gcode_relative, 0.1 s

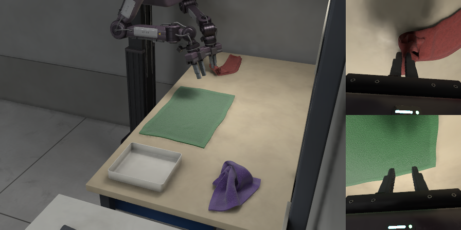R 375 -256 933, 37 -7 -93, 17 98 -1, 34. L 322 68 846, 21 -2 -98, 70 70 14, 7. Base. Camera 1020 -1910 1737, -38 78 -50, 90 44 0

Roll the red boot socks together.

T2 G91 G1 X8.2 Y9.3 Z8.0 A0.0 B0.2 C0.6 S7.3
